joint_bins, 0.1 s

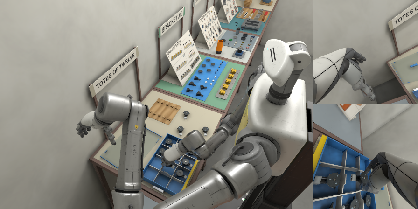R joints 11 7 -66 115 -16 -79 12, 420 87 80, 30 -17 -94, 60 80 5, 20, tips 14 25 134, 16 75 136, 7 48 73, -11 45 65. L joints 56 66 -22 126 67 -102 57, 601 307 490, 0 0 -100, -100 0 0, 104, tips 9 10 133, 25 -112 135, 6 -113 135, -11 -113 131. Torso joints 832. Base. Camera 185 668 1133, 32 -64 -70, -91 -41 -3

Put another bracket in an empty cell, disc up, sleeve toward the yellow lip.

128 129 127 126 131 131 126 12 128 128 128 128 128 128 128 128 128 128 128 128 128 128 128 128 128 128 128 255 128 128 128 128 128 128 128 128 128 128 128 128 128 128 128 128
